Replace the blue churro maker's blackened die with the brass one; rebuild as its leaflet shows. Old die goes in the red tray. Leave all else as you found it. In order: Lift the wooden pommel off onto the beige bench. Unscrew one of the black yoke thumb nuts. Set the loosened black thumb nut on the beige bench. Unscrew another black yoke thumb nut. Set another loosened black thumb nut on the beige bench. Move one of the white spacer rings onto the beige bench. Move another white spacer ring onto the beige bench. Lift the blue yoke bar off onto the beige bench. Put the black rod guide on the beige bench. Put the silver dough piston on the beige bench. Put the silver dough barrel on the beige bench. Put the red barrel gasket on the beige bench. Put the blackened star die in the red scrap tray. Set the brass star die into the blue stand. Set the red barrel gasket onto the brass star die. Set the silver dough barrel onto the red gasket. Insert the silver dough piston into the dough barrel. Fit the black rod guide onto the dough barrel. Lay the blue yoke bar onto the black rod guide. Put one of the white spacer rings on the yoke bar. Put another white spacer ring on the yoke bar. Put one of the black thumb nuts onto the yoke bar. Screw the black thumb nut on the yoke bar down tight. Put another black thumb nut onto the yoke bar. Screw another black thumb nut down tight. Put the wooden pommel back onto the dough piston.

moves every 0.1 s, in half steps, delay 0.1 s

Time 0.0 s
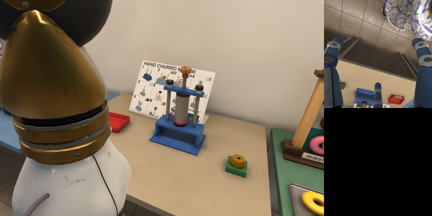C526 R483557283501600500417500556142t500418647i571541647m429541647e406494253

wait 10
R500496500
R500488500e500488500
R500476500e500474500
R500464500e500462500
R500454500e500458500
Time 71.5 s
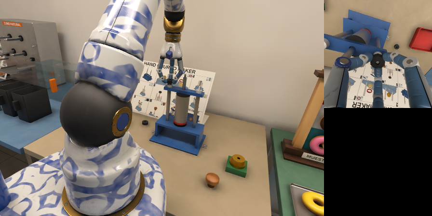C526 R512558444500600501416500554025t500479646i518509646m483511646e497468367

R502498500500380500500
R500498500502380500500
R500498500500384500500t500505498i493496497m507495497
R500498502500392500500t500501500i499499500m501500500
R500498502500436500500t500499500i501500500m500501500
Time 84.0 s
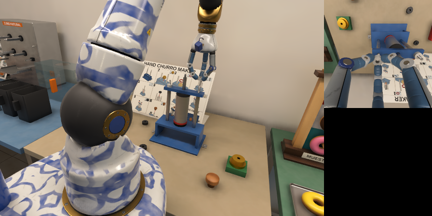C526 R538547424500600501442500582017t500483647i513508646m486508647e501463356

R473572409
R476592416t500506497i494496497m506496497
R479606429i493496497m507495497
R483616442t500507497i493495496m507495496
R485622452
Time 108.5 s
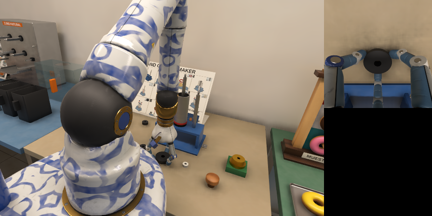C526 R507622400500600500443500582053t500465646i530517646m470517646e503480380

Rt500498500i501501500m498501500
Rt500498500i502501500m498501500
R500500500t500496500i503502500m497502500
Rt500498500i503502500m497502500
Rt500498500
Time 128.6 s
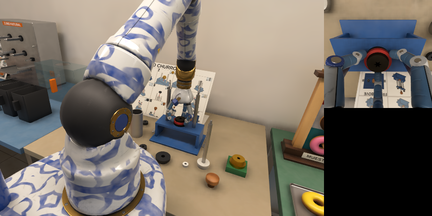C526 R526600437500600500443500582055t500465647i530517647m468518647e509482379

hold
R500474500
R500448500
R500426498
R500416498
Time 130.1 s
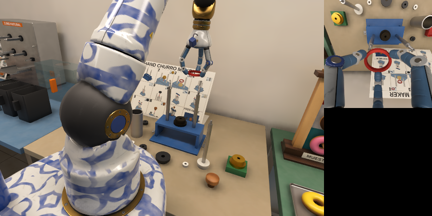C526 R538544434500600501443500582055t500465647i530517646m469518647e502466361

R614538469
R612566469
R599588473
R586604476
R573616480
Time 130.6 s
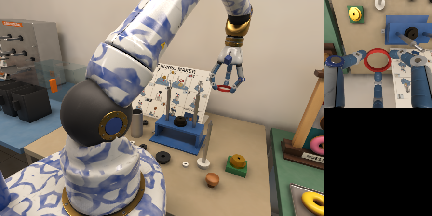C526 R566560426500600500443500582055t500465647i530517646m469518647e516474363

R560624483i494498499m506495498
R547628487
R536632491
R524634492
R515634497
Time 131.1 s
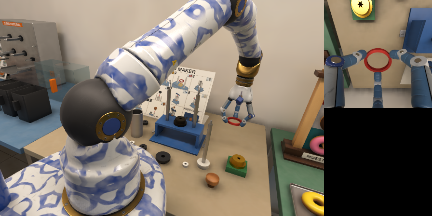C526 R580593422500600499443500582055t500465647i530518647m468518647e530491368

R506622499
R500606500
R498578502
R498552502t500504499i496498499m505497499
R500524502t500501500i499499500m502499500
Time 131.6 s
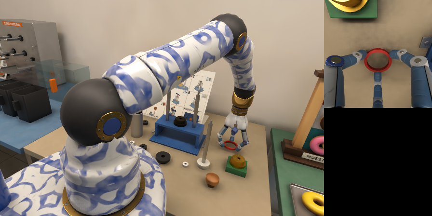C526 R581621421500600499443500582055t500465647i530518647m468518647e537508373

R500508500t500499500i501500500m499500500
Rt500499500i501501500m498501500
Rt500498500i502501500m498501500
Rt500498500i503502500m497501500
Rt500496500i504503500m495502500
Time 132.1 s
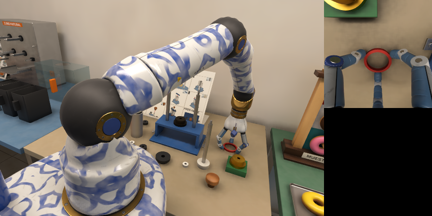C526 R581622421500600500443500582058t500463647i531518646m467519646e537510373

Ri505503500m495503500
R498502500500502502500i505503501m495503501
Rm496502501
R498490502m496502501
R498468502
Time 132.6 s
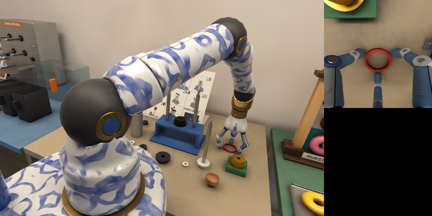C526 R581622421500600500443500582067t500459647i536521647m463521647e537510373

R498434500m501500500
R498398500i499499500m503499500
R496376501t500505500i495496500m505498500
R489366502m505497500
R481364504m505497500
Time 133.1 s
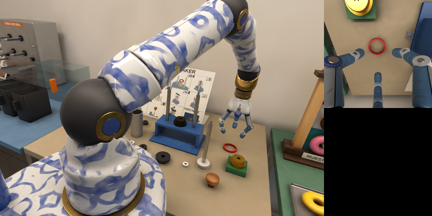C526 R580599422500600501443500582063t500462647i534520647m464521647e533497369

R472364509t500504499i495497498m505497498
R461368513t500501500i499500500m503499500
R448374514
R435382518t500499500i501501500
R418392523t500499500
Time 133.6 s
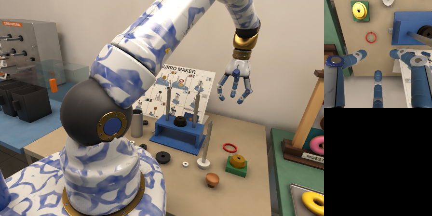C526 R570563424500600501443500582055t500465647i531518647m469518647e522479364

R401410527498498500500
R386432533
R379462535
R379498535500500502500
R392530530
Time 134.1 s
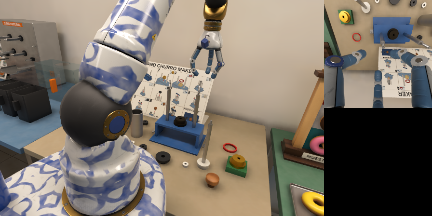C526 R542546433501600500443500582055t500464647i531518646m469518647e506467361

R418556521
R451582513
R478606508
R495622503
R500630500
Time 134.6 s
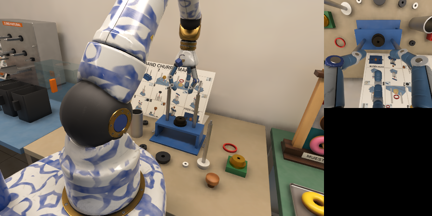C526 R526567437500600500443500582055t500464647i531518646m469518647e502468366

R500628498
R500614500
R502592498
R502564500
R500538500t500505500i496498500m505497499
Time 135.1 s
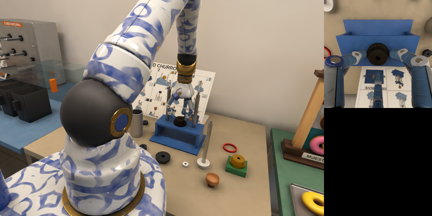C526 R526597437500600499443500582055t500464647i531518646m469518647e508480377

R500516500
Rt500505500i496498500m505497500
Rt500505500i496498500m504497500
Rt500501500i496498500m504497500
Ri496498500m500499500
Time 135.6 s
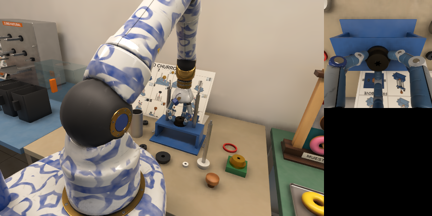C526 R526600437500600500443500582044t500470647i526516647m474515647e508482379

Rt500508498i493495498m508495497
Rt500526489i473484485m529483484
Rt500539477i458475466m544475464
Rt500543471i453472456m548472454
Rt500541472m548472455
Rt500540474
hold
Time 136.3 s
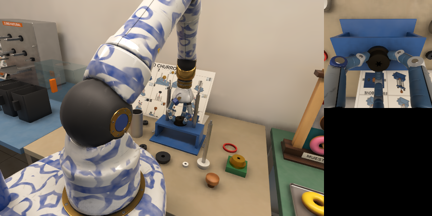C526 R526600437500600501443500582041t500473645i526516647m476517647e509482379

Rm547470455
hold
R498492500
R500470500
R500438500
R500408500
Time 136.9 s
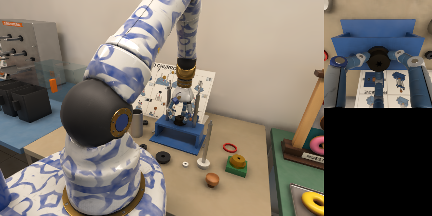C526 R526598437500600500443500582041t500474645i526516647m476517647e508481378

R500390500
R500384500
R502384500
R500386500
R496384501
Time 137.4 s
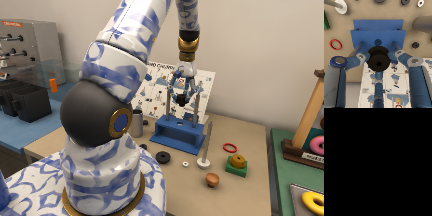C526 R526570437500600500443500582041t500474645i526516647m476517647e503470368

R485382505
R465394511
R446418518
R424452524
R400486529
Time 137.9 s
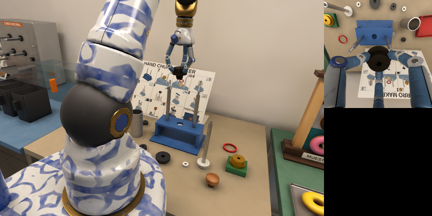C526 R519543439500600500443500582041t500474645i526516647m476517647e496464362

R387514535
R385538536
R388554533
R392564532
R396572531
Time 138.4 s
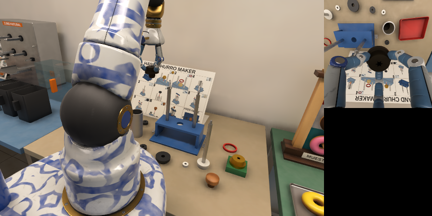C526 R490549448500600500443500582041t500474645i526516647m476517647e488466369

R400578529
R405582528
R409586529
R413592528
R418596525
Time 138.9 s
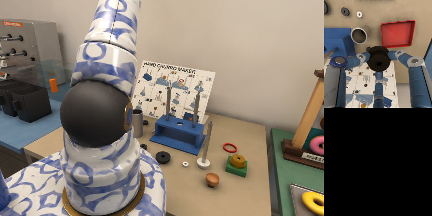C526 R463571456500600499443501582041t500474645i526516647m476517647e479476383

R429594521
R446588518
R465574511
R483554505
R493530503
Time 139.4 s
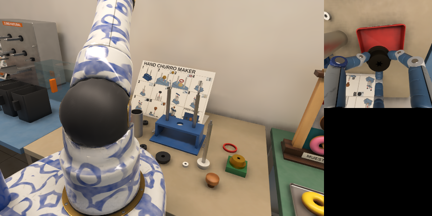C526 R446596462500600499443501582041t500474645i526516647m476517647e469492395

R500512500
hold
hold
hold
R497506495504498503500
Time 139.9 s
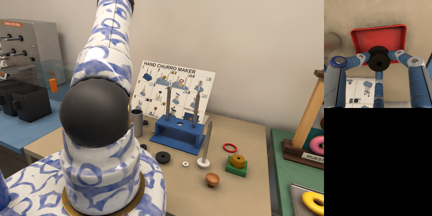C526 R445600462500600500443500582041t500474645i526516647m476517647e469494397

R494518491507498507500
R494540491507500507500
R497556493
R498554498502500502500
R500538500
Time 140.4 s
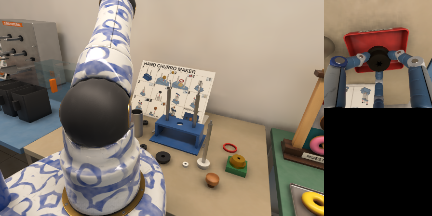C526 R444609460496600504443495582041t500474645i526516647m476517647e470496398

R502516498
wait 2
R500500500
R500502500
R500496500
hold
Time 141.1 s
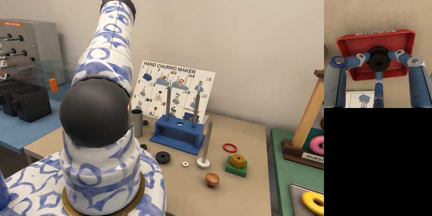C526 R444614460495600504442494582041t500474645i526516647m476517647e470499399

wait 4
R500498498
R500500498500502500500t500532481i457475466m541473466
Rt500514495i477486488m521485488
Rt500495501i499499498m499497499
Rt500491502i504502500m494500500
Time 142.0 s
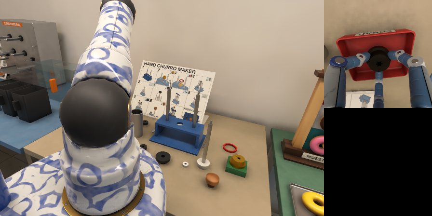C526 R444614460495600504443494582041t500474645i526516647m476517647e469499399

R500496500t500493502i503501500m495499500
R500474500t500492501i506503500m492502500
R502446498500498500500t500497500i503502500m496502500
R511412494i502501500m498502500
R521386488
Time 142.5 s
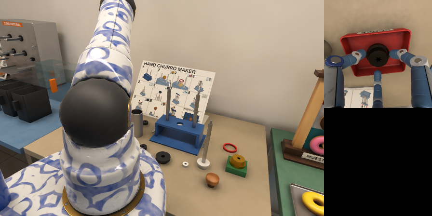C526 R444609460495600504443494582056t500463647i531518647m468517647e470496397

R537376479498500500500t500501500
R557380470
R572390463
R586400456496500497500
R595412451
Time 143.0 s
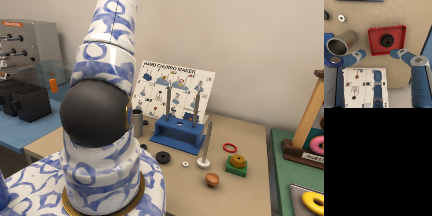C526 R456578454495600505442494581056t500464647i531518647m468518647e478476382

R600420448
R609430444
R612438440496502499500
R616448441
R618456440
